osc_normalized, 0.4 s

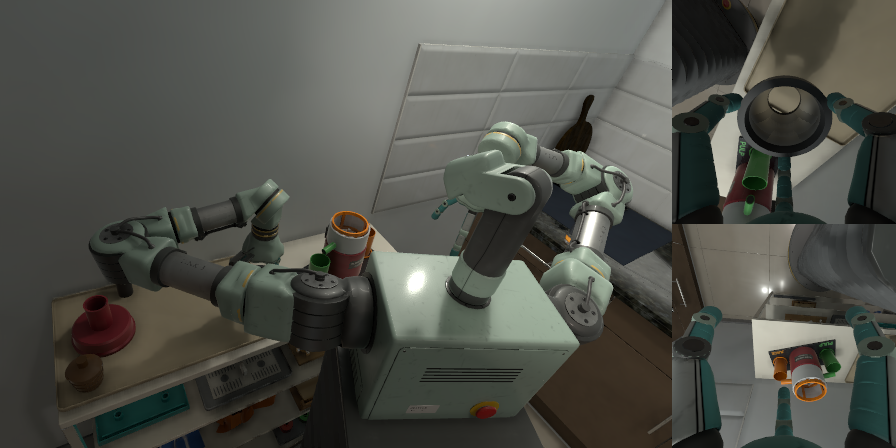R 339 -160 1147, 0 0 -100, 0 100 0, 142, tips 0 -82 147, 71 41 147, -71 41 147. L 332 305 963, 0 0 -100, 4 100 0, 102, tips 0 60 147, 51 -29 147, -51 -28 147. Base. Camera -342 305 1672, 78 -18 -60, -10 -98 17

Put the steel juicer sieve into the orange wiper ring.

[0.002, -0.003, -0.001, 0.000, 0.000, 0.000, -1.00, 0.000, 0.000, 0.000, 0.000, 0.000, 0.000, 0.000, 0.000, 0.000, 0.299, -0.340, 0.344, -0.002, -0.001, -0.025, -0.23, 0.000, 0.000, 0.000, 0.000, 0.000, 0.000, 0.000, 0.000, 0.000, 0.000, 0.000, 0.000]
